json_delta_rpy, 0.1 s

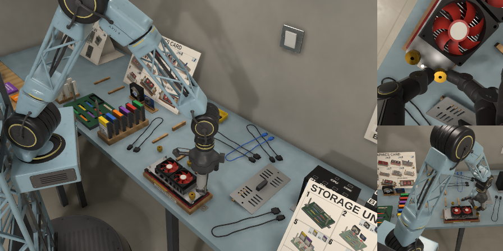R 570 -234 70, 1 -1 -100, 46 89 0, 15, tips 0 -20 176, 30 109 170, 0 18 177, -30 99 175. Base. Camera 275 -1038 983, 23 76 -61, 96 -28 0

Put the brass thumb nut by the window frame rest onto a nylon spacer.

{"arm": {"rotation": {"roll": 0.0, "pitch": 0.0, "yaw": -9.5}, "grip": 0.00}}
